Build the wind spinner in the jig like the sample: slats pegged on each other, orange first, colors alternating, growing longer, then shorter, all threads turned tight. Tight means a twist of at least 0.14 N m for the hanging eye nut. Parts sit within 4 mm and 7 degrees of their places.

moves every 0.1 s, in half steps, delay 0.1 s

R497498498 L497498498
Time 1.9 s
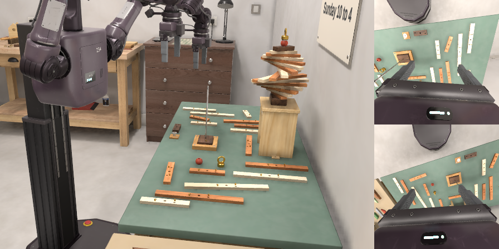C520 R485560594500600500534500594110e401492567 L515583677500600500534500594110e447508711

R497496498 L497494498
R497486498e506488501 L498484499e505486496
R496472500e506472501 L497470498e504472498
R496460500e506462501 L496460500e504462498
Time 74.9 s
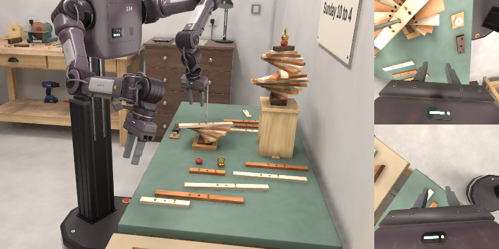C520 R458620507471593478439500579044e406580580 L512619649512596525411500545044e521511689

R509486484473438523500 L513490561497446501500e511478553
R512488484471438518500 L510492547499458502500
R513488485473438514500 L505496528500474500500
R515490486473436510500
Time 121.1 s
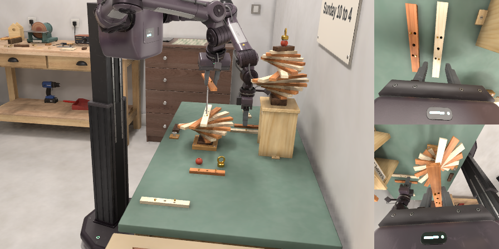C520 R522586606493589545401500485023e454506557 L567643656500600500486500401044e544530712

R496502507500498500500
hold
hold
R499502502 L499514502
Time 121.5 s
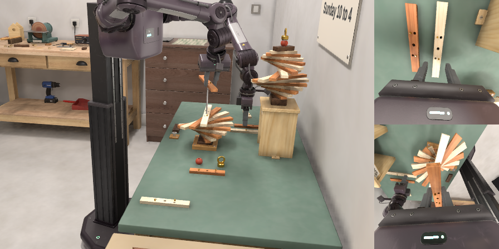C520 R522587608492589545401500483023e455506557 L566643655500600500486500401044e544530712

R500508500 L497530501
R500512500 L497538501
R499516502 L497534501
R497528501 L497526501
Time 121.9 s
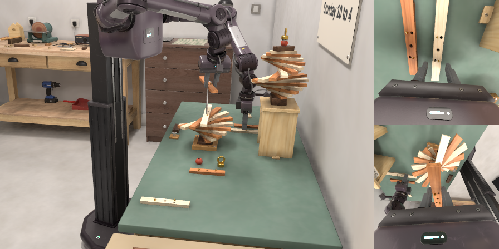C520 R522589608492589545401500483023e455506557 L566649655499600500486500401044e543533710

R496542502 L498514503501500498460
R498558503e518520501 L499506502501500498460
R499566502 L499500502500500500460
R497566501
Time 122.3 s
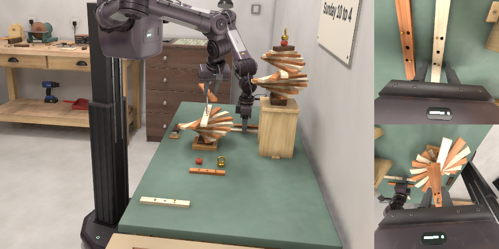C520 R522600608492589545401500483023e458511557 L566653655500600501486501401044e543536709

R496562502 L498500503498500499460
R498548503
R499536502
R497524501
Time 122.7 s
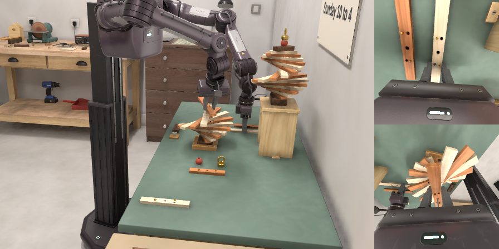C520 R522613608492589545401500483023e461517557 L566653655500600500486500401023e543536709

R497514501
R499510502
R498510503500500500521 L496496502
R498506503 L496486502
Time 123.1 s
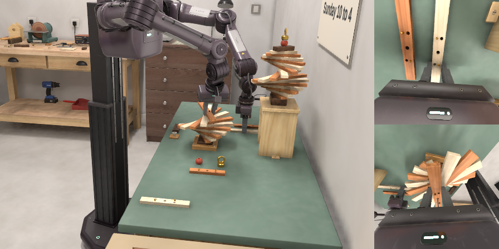C520 R522616607492589545401500483023e461519558 L566653655500600500486500401023e543536709

R499504502 L499478502500500500500
L499482502
hold
hold
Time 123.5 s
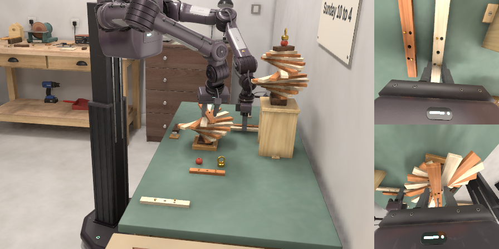C520 R522618608492589545401500483044e462519558 L566650655500600500486500401023e543534710

hold
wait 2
R499480495498498499500 L497480501
R498462483496494500500 L493458500500502500500
R501464454492486498500e509462512 L479438500500506500500
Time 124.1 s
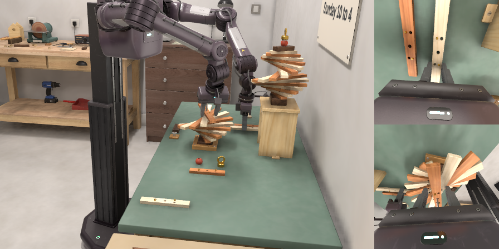C520 R522616607492589544402500482044e461518558 L566649655500600500486500401023e543533711

R500478424488478497500e516464516 L463428500500512500500
R498492404484472495500e515488511 L449422496500518500500
R489510395484468495500e511510504 L440422493500520500500
R475522395487466495500e504512500 L434422487502522501500
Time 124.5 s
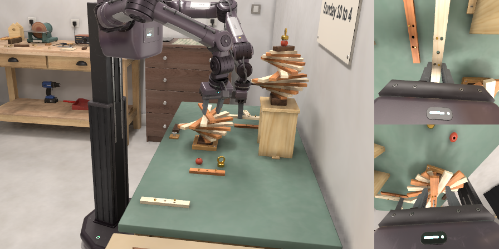C520 R522611589487593533406500465044e462513559 L557631654501600500475500403023e544520716

R464526398490466494500e496514495 L433422484502524501500
R458528402490466494500e489514491 L433422480500528500500
R450530406490466494500e484518488 L433424475500530500500
R451530409490466494500e480520486 L434426471500532500500
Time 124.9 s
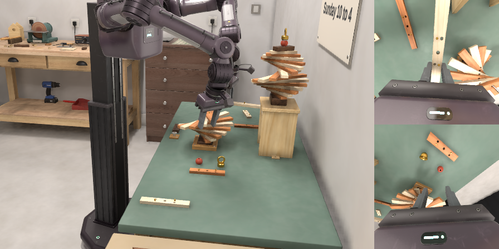C520 R516617568484596524417500444044e459515557 L545616650501600500459500409023e543512716

R452532407491466492500e476522486 L437430466499532502500
R451530409491466492500e470524485 L439434462499534502500
R450530411492466491500e465528484 L443438458500534500500
R448530414492466491500e461528484 L449444457500534500500
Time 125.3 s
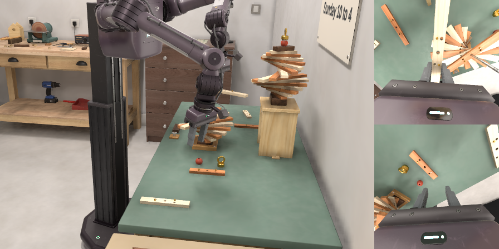C520 R505625545485598512436500423044e449521552 L530599641501600500435500424023e538500708

R442532416492468491500e455534486 L453450457500534500500
R441530418494468490500e453532485 L458456457500534500500
R439530421494466490500e456528488 L461466459500534500500
R437530424494466490500e458524492 L469484466501526503500
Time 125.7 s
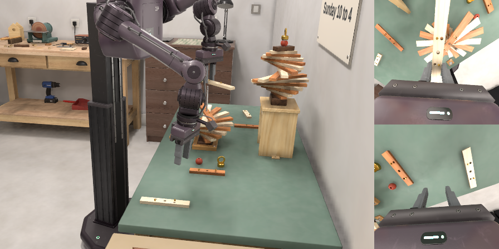C520 R492632525491599505458500409044e438527549 L520589630501600500418501443023e532495699

R438530427494468490500e464520495 L477500475501518503500
R441528434496472491500e471522497 L488506489500510500500
R449526445498476492500 L496502500
R460524458497484494500
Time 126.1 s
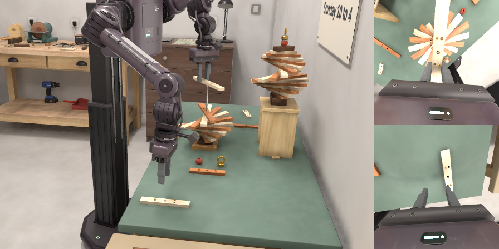C520 R481639510496600501477500403044e431530548 L516589625500600501411500454023e530495695

R470518471498490496500
R485508487499496497500
R497502498
hold
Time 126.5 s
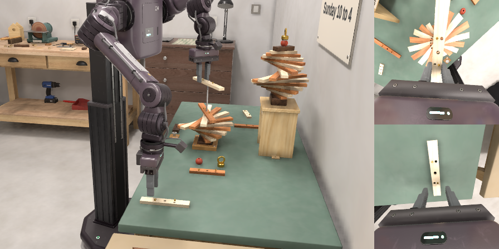C520 R474643503500600500486500401044e429532548 L516589625500600501411500454023e531494695

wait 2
R498496503
L498500503
L500504504
L500508504
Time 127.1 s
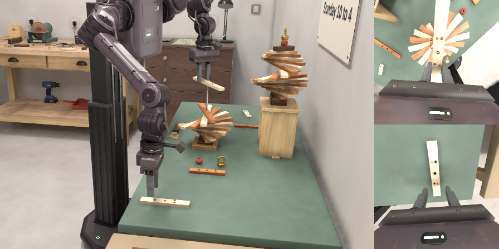C520 R474643503500600500486500401044e429532548 L516589625500600501411500454023e531495695

L500512504
L498524503
L498544503
L498564503
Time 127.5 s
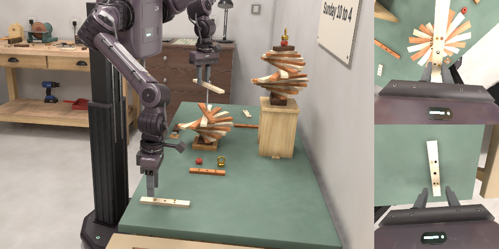C520 R474643503500600500486500401044e429532548 L516594626500600501411500454023e532498693

L498576503
L499572502
L501558503
L498540503e498518487
